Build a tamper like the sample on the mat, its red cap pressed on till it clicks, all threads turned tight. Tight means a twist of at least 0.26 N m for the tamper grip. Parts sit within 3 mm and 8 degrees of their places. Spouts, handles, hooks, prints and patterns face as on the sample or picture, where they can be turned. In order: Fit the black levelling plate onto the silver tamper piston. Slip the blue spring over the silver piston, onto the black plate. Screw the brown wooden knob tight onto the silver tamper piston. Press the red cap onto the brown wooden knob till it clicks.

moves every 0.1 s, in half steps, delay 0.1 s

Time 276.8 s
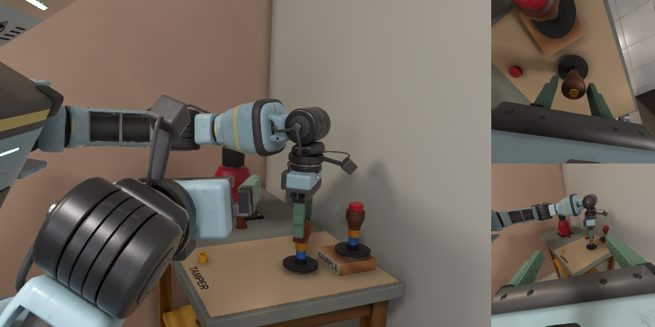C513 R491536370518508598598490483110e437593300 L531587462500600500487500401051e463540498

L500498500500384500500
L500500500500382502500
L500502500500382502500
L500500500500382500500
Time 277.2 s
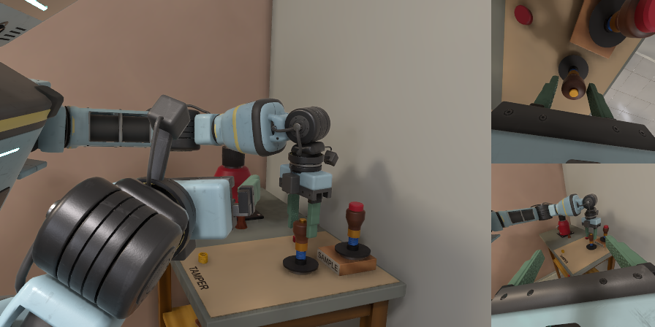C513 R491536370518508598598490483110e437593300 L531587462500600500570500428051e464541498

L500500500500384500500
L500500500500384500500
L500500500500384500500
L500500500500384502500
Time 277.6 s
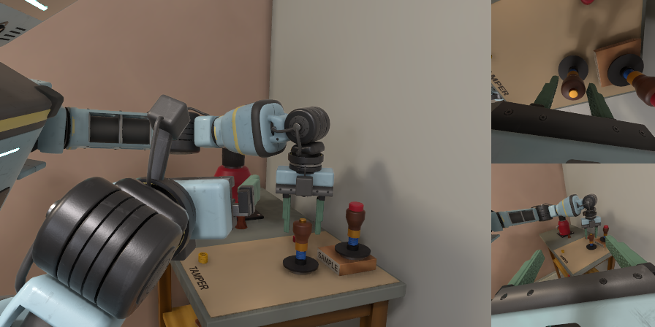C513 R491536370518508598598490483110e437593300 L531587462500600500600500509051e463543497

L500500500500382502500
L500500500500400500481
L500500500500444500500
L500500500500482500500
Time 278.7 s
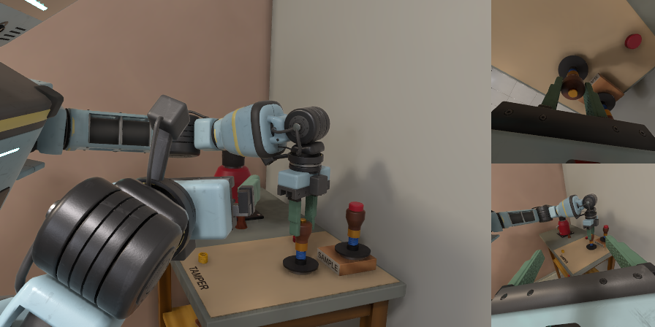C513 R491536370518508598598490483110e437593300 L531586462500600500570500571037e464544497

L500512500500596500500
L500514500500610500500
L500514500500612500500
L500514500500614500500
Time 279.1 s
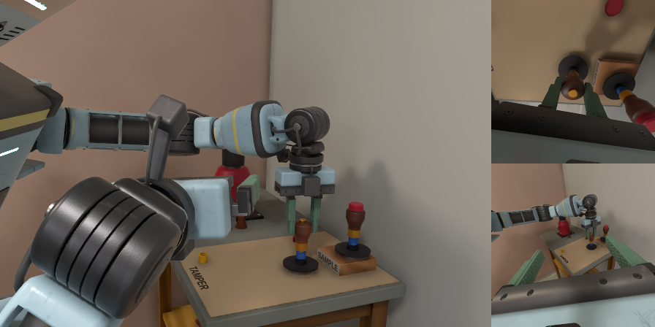C513 R490536370518508598598489483110e437593300 L531587462500600500600500502037e464543497

L498514500500614500500
L498514500500614500500
L498514500500614500500
L498514500500612498500
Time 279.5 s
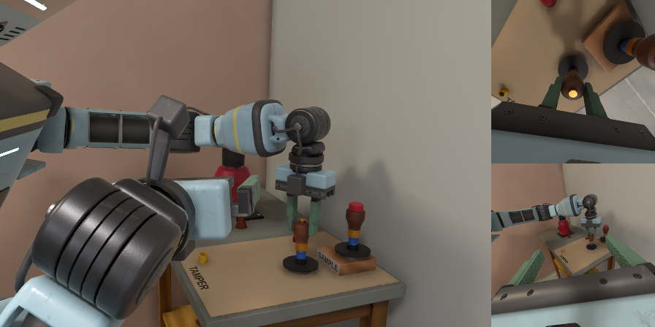C513 R491536370518508598598490483110e437593300 L531587462500600500567500426037e464542497

L498514500500614498500
L498514500500614500500
L498514502500614502500
L498514502500614500500
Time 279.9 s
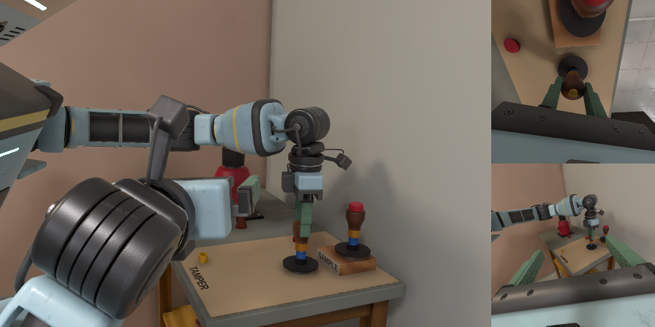C513 R491536370518508598598490483110e437593300 L532587462500600500488500401037e464541498

L498514502500614500500
L498514502502612500500
L498514502502612500500
L498514502502614500500
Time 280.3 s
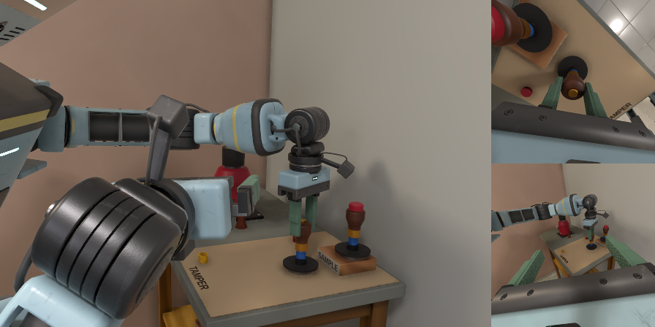C513 R490536370518508598598489483110e437593300 L531587462500600499417500444037e463540498

L497514504502614500500
L499514504502612500500
L500514502502612498500
L500514502502614498500e500496502
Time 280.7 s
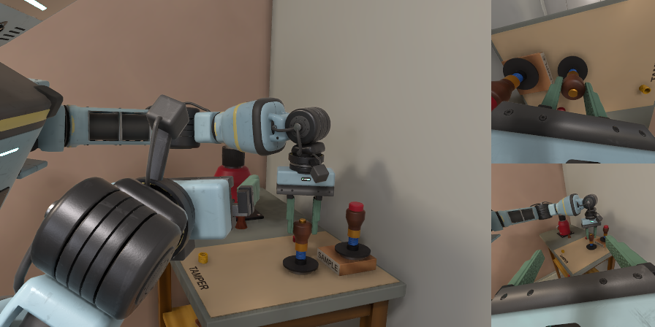C513 R490536370518508598598489483110e437593300 L531587462499600499403500526037e464539498

L500514502500614498500e497496505
L500514502500614498500e496496507
L500514502500614498500e499504504
L500514502500612500500e497504504
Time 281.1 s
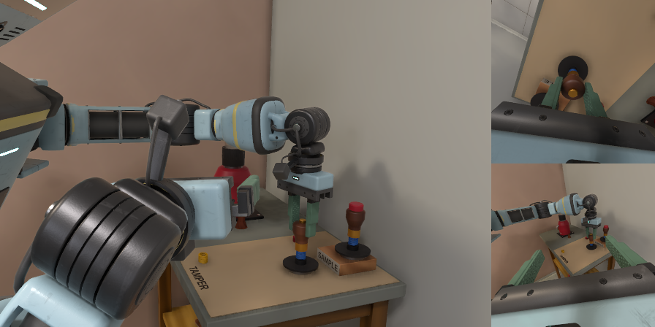C513 R490536370518508598598490483110e437593300 L531587462500600500457500590037e464538498

L500510502500612500500
L500506502500612500500
L500504502500580500500
L500504500500534500500
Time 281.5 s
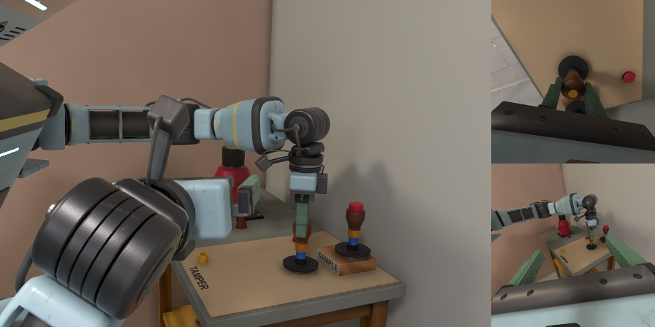C513 R491536370518508598598490483110e437593300 L531587462500600500529500596037e463537498

hold
hold
L500502500500454502514
L500502500500406502500
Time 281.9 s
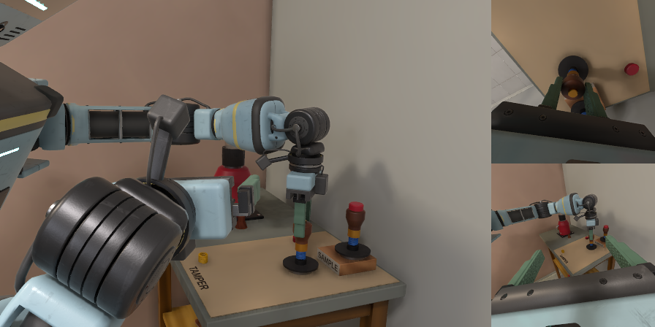C513 R491536370518508598598490483110e437593300 L531587462500600500519500598037e464537498

L500502500500390500500
L500500500498390500500
L500498502498388500500
L500498502500388500500
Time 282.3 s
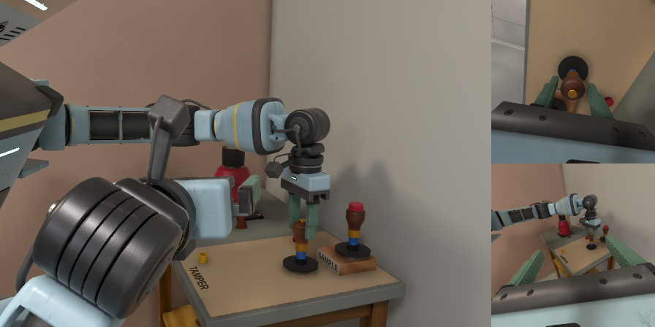C513 R491536370518508598598490483110e437593300 L531587462500600500440500580051e463538498

L500500500500388500500
L500502498500390500500
L500502500500388502500
L500500500500388502500
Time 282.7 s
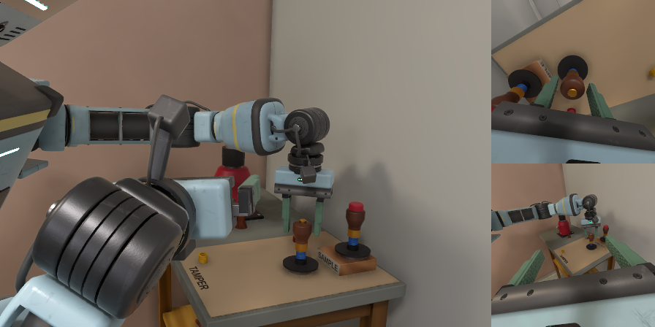C513 R491536370518508598598490483110e437593300 L531587462500600500400500506051e463539498

L500500500500390500500
L500500500500388500500
L500500500500388500500
L500500500500388500500e500496502
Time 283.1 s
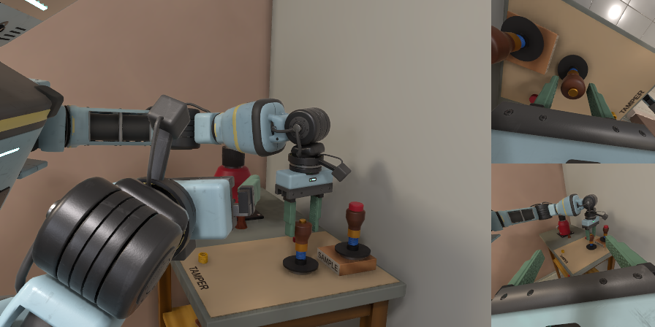C513 R491536370518508598598490483110e437593300 L531587462500600500430500429051e463540498

L500500500500388500500
L500498500500386500500
L500500500500384500500
L500502500500384500500
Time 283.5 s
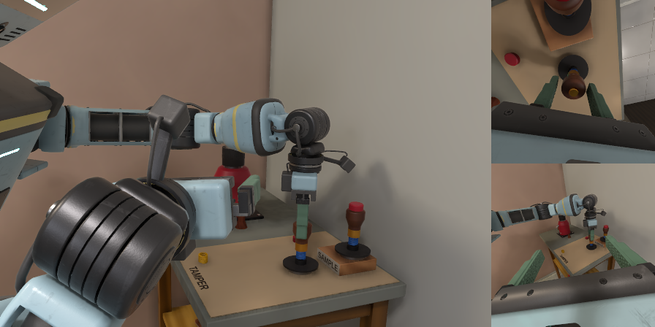C513 R491536370518508598598490483110e437593300 L531587462500600500509500400051e463540498

L500500500500384500500
L500500500500382502500
L500500500498382500500
L500500500500382500500
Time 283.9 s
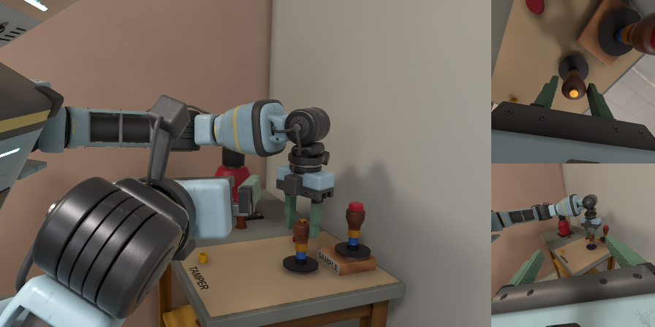C513 R491536370518508598598490483110e437593300 L531587462500600500583500445051e463542498

L500500500500384502500
L500500498500384502500
L500502500500382500500
L500502500500382500500
